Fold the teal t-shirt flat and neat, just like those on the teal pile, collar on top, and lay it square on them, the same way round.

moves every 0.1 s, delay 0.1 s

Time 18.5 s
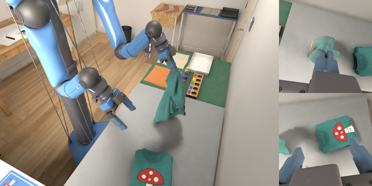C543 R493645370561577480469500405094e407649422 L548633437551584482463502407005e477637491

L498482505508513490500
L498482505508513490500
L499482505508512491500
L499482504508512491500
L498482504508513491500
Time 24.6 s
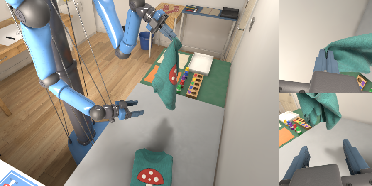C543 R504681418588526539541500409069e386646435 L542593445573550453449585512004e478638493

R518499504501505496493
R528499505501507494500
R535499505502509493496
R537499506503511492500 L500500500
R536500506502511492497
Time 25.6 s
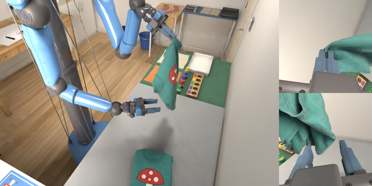C543 R529681423598507518518499402055e398648425 L542593445573550453449585512004e478638493

R499499500501500500500
hold
R502499499
R506497498500501500500
R510495497500502500500
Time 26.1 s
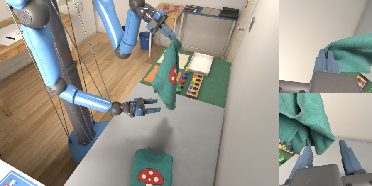C543 R530681423598507517517500402055e398648425 L542593445573550453449585512004e478638493

R514493496500502500500
R516495496500502500500
R517498497
R518499499
R519500501
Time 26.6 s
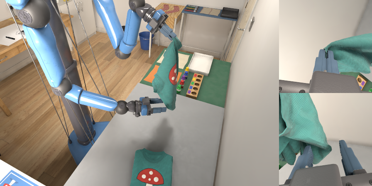C543 R538679421599507514514500401055e405649424 L542593445573550453449585512004e478638493

R517501503
R512502504
R507501503
hold
hold
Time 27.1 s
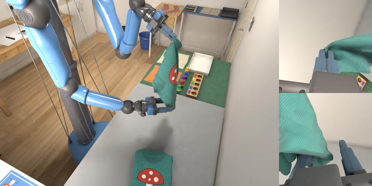C543 R546679422599507514514500401055e413648423 L542593445573550453449585512004e478638493

R500500500
hold
hold
R500499500500500500460
R500499500500500500460
R499500500500500500460
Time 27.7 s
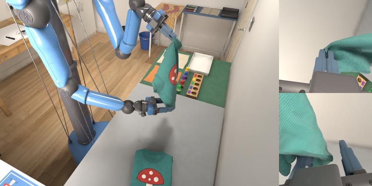C543 R546679422599507514514500401054e413648423 L542593445573550453449585512004e478638493

R499500500500500500460
R500499500500500500467
R500499501
hold
R500500500
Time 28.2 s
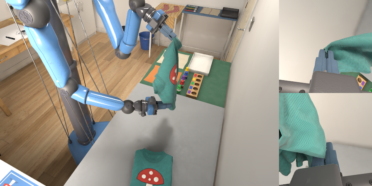C543 R546679423599507514515500401006e413648423 L542593445573550453449585512004e478638493

hold
hold
hold
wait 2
R498497498497500502500 L501501504501500500500
R496495495494500504500 L502503507501500501500
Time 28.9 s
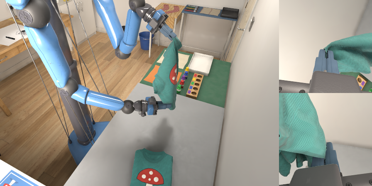C543 R546679422599507515515500401006e413648423 L542593445573550453449585512004e478638493

R496494493493500504500 L502504510501500501500
R495492493492500504500 L503504511502499501500
R495491492491501505500 L503505511502499501500
R495490491491501506500 L504506511502499501500
R494490490490501506500 L504506512502500501500
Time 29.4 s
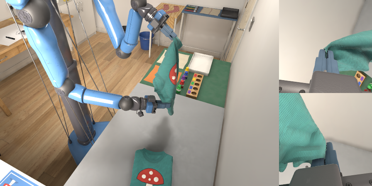C543 R543675418598518512515486402006e409649423 L544596450572553455447584514004e478639496

R493489490489501507500 L504506514502500501500
R493487490488500507500 L504508515503499501500
R493486490488501508500 L504508515503499502500
R492486490488501508500 L504508514502499502500
R492486491487501508500 L505508514502499501500
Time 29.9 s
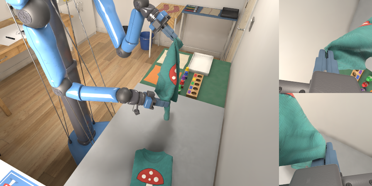C543 R539668413594533505517467407006e405649423 L546600458571557458445582517004e479640500

R493485491487501508500 L505509514503499501500
R493484493488500508500 L504509514503499502500
R493484494488500507500 L504509513
R493483495488500507500 L504509513502500501500
R493482496488499508500 L504509513503500502500
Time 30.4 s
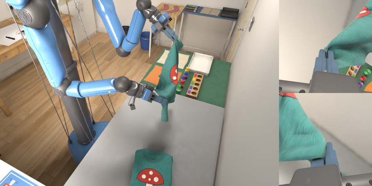C543 R535659408588547495522449417006e406649423 L549605466570560462443579519004e477642505

R493482497488498508500 L503509512503499502500
R494482498489496508500 L503510512503499502500
R493482498489495509500 L504510512503499502500
R493481498489495509500 L504510511502500502500
R493480499490495508500 L503511511502500503500
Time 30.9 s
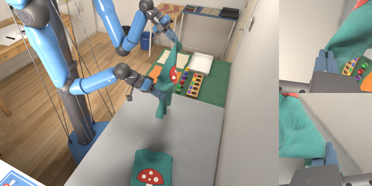C543 R531649407581558489536436432006e411648423 L551611472568565466439576523004e476643509

R493480499490495508500 L503511512503499503500
R492479500489495509500 L503510511503499502500
R492478499489495509500 L504511511503500502500
R492478499489495508500 L504511511502500502500
R492478500489495508500 L503511510502499502500
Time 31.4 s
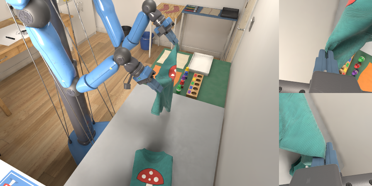C543 R527638406572568483553431450006e421647422 L553617479565570469435572526004e475644512

R491477500490495509500 L502511510503499503500
R491477500490495509500 L503512510503499503500
R493479501491496507500 L503510508502500502500
R495484501493497506500 L502507506502500501500
R496490500495498504500 L501504504
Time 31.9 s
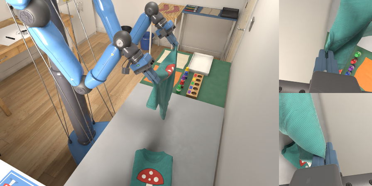C543 R522626406563574476567432468006e433644422 L555624484562574473432568528004e473644514

hold
hold
R500500500
hold
hold
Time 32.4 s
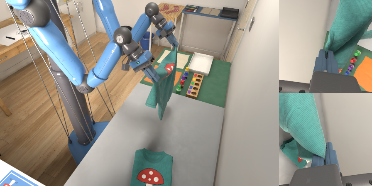C543 R522624406562574474569433471006e436643423 L555624484562574474432567529004e473645514

hold
hold
hold
hold
hold
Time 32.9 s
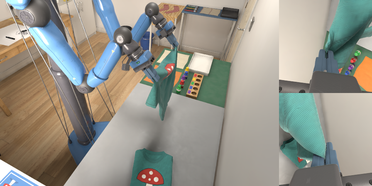C543 R522624406562574474569433471006e436643423 L555624484562574474432567529004e473645514

hold
hold
hold
hold
hold
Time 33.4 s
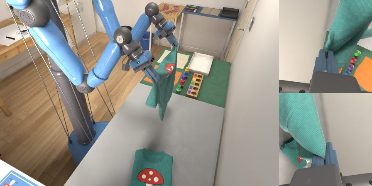C543 R522624406562574474569433471006e436643423 L555624484562574474432567529004e473645514

hold
hold
hold
hold
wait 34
R501496502500499499500 L499505499497499501500
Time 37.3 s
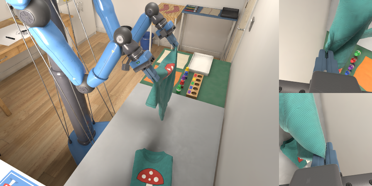C543 R522624406562574474569433471006e436643423 L555624484562574474432567529004e473645514

R503492504500499498500 L499512499493498501500
R504489506499499497500 L499518498490496501500
R504486508499498497500 L500522497488495501500
R505484509499498496500 L499523497486495502500
R506485509499498496500 L499523496486495502500
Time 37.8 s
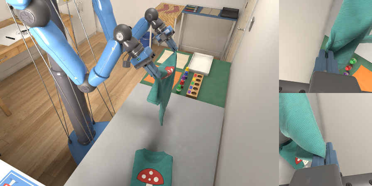C543 R524620409565572475567430473006e438642424 L555632483562571467429569515004e464647518

R506486508499498496500 L499523495487494501500
R506486508499497496500 L499522494486494501500
R505487509500497496500 L498521493486495502500
R505488509500498496500 L498520493486495502500
R506488509499498496500 L498519494486495501500
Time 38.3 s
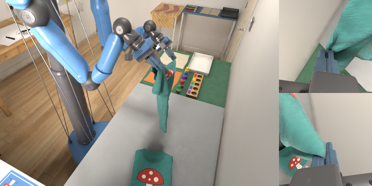C543 R527612414571566477562425477006e442641425 L554645480564563455427567489004e450649522

R506488510499498497500 L498519494487495501500
R505490510499498497500 L498519493487495503500
R505491509500498497500 L498518492486497504500
R506491509500498497500 L497517491486498504500
R506491509500498497500 L496516489486499505500
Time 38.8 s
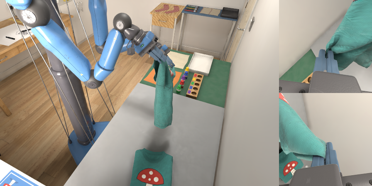C543 R530606419576561479558421480006e445639427 L553656476566553446426558466004e440648524

R505492509 L495516487487500506500
R505492510501499498500 L495516486487501506500
R505492510501499498500 L495516485486501505500
R506492510500498498500 L494515484486500505500
R506493510500498497500 L494514482486500506500
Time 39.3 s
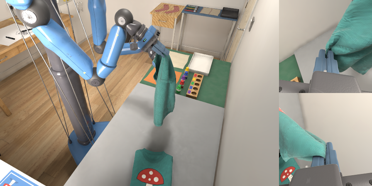C543 R533602424579558481555419481006e448637430 L551665469561543433421539453004e438648525

R505493510 L493514482486500506500
R505493510500499498500 L493513481487500506500
R506494510501498497500 L493512480487501506500
R506495510 L493511480486501506500
R505495510500499498500 L493511480487500505500
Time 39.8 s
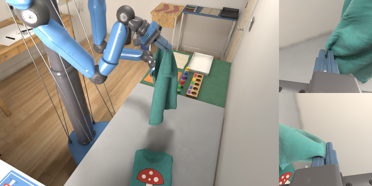C543 R536598430582555484552417482006e450636432 L548673458557531424418516445004e438648525

R504496509500499498500 L494509483489500504500
R503498506 L496505488492500503500
R501498503500499499500 L498502494496500502500
R500499501
hold
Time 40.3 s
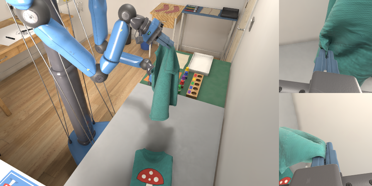C543 R539597434584553486550415482006e451635434 L546677450555520419417500444004e440648525

hold
L499500500500500500540
L499500500500500500540
L500500500500500500540
L500499500500500500540
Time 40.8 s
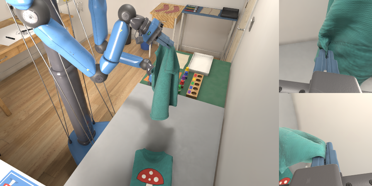C543 R539597434584553486550415483006e451635434 L545677450555520419417500444004e440648526

L500499500500500500540
L499500500500500500534
hold
hold
hold
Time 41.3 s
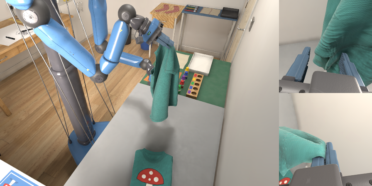C543 R539597434584553486550415483006e451635434 L545677450555520419417500444061e440648526

hold
L497498506
L492497512
L487496518
L484495523
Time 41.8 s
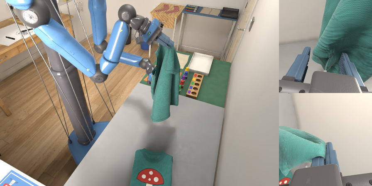C543 R539597434584553486550415483006e451635434 L544676453555520419417500444061e437648526

L483494525
L483494525
L484495524
L484495524
L484495524
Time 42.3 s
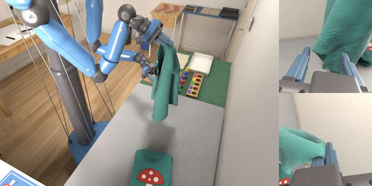C543 R539597434584553486550415483006e451635434 L534673466555520419417500444061e425646526

L488496518
L494498508
hold
hold
hold
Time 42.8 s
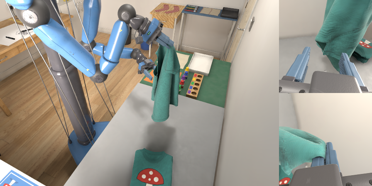C543 R538597434584553486550415483006e451635434 L529672474555520419417500444061e418644523

hold
hold
hold
hold
hold
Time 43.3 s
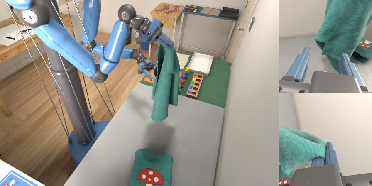C543 R539597434584553486550415483006e451635434 L529672474555520419417500444061e418644523

hold
hold
hold
hold
hold
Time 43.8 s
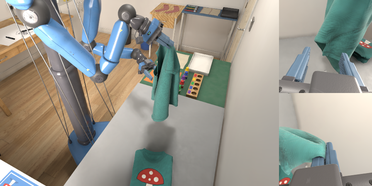C543 R539597434584553486550415483006e451635434 L529672474555520419417500444061e418644523

hold
hold
hold
hold
hold
hold
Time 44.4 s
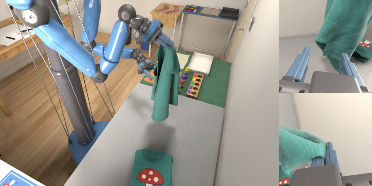C543 R539597434584553486550415483006e451635434 L529672474555520419417500444061e418644523

hold
hold
hold
R501500499502502500500
R503500498505505501500
R506500497507507501500
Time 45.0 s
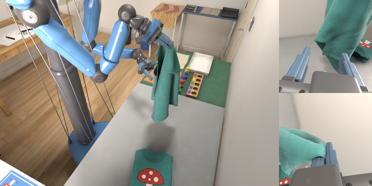C543 R539597434584553485550416481006e451635434 L529672474555520419417500444061e418644523

R507501497508508501500
R507502496509509502500
R507501496510509502500
R507501496510509501500
R507502496510509501500
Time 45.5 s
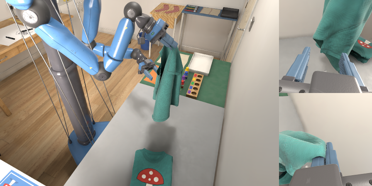C543 R543598432579558482548422460006e456632434 L529672474555520419417500444061e418644523

R507501496510509501500
R507501496510509501500
R507501497510509502500
R507501497510509502500
R507501497509509501500
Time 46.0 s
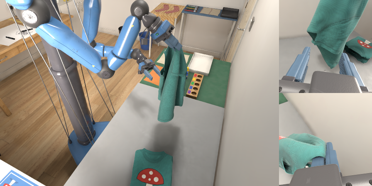C543 R547599430574564480541433438006e461628434 L529672474555520419417500444061e418644523

R507501497509509501500
R506501497510509502500
R506501497510509502500
R507502497510509501500
R507501497510509501500
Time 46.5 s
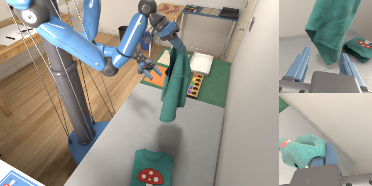C543 R551600428568570480530448420006e466624433 L529672474555520419417500444061e418644523

R507501497510509501500
R507501497509509501500
R507501496509509501500
R507501497510509502500
R507501498510508502500
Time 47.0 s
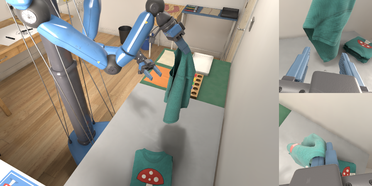C543 R555601426563575481516464408006e470620431 L529672474555520419417500444061e418644523

R506502497510509501500
R507501497510509501500
R507501497510509501500
R507501498510509501500
R507500497509509501500
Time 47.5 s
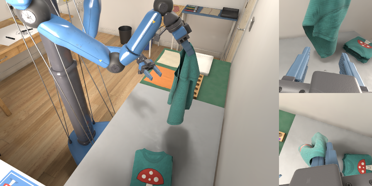C543 R559602425558581486500483401006e474616429 L529672474555520419417500444061e418644523

R507501497509509502500
R507501498510509501500
R507501498510509501500
R507501497509508501500
R505500498508507501500
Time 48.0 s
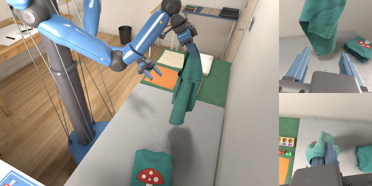C543 R563603423553584492483501401006e478612426 L529672474555520419417500444061e418644523

R503500499506505501500
hold
R501499500
hold
hold
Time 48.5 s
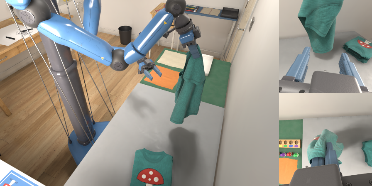C543 R565603423551586495476509403006e479610425 L529672474555520419417500444061e418644523

hold
hold
hold
hold
hold
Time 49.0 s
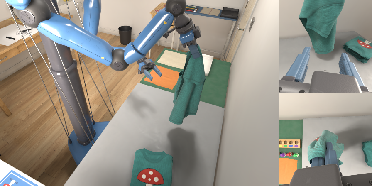C543 R565603423551586495476509403006e479610425 L529672474555520419417500444061e418644523

hold
hold
hold
hold
hold
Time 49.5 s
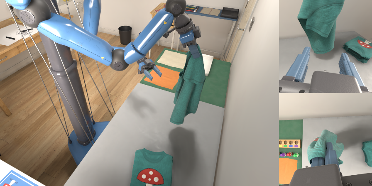C543 R565603423551586495476509403006e479610425 L529672474555520419417500444061e418644523

hold
hold
hold
hold
hold
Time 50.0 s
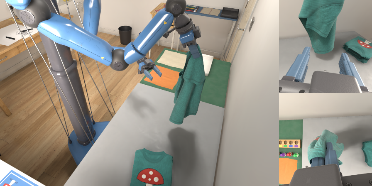C543 R565603423551586495476509403006e479610425 L529672474555520419417500444061e418644523

hold
hold
hold
hold
hold
hold
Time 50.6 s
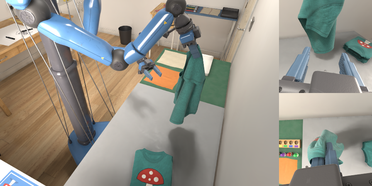C543 R565603423551586495476509403006e479610425 L529672474555520419417500444061e418644523

hold
hold
hold
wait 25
R499499500502503500500 L500498498
R499499500503506499500 L501497496500499500500
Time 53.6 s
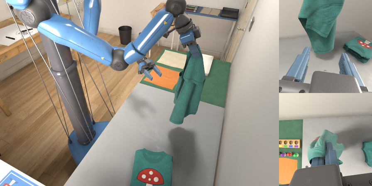C543 R565603423551586495475509404006e479610425 L529672474555520419417500444061e418644523

R500499500505508499500 L502495493499497499500
R500500500506510499500 L502494492499497499500
R499500500506511499500 L502494491499497499500
R499500500506510499500 L503493491499497499500
R500499500506510499500 L503493491500497500500
